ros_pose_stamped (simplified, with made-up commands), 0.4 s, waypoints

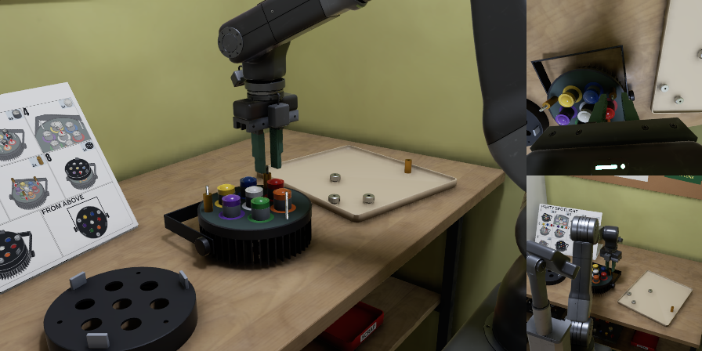R 540 28 118, 0 -1 -100, -17 -99 1, 26. Base. Camera -49 677 414, 64 -69 -34, -74 -67 -4
pose: {position: {x: 0.5396, y: 0.0281, z: 0.1184}, orientation: {x: 0.996, y: -0.084, z: 0.002, w: 0.003}}
gripper: {position: 0.0257}
base: {forward: 0.0000, left: 0.0000, turn_left: 0.000}

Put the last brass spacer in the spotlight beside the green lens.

pose: {position: {x: 0.5235, y: -0.0419, z: 0.1538}, orientation: {x: 1.000, y: 0.002, z: 0.002, w: 0.002}}
base: {forward: 0.0000, left: 0.0002, turn_left: 0.000}
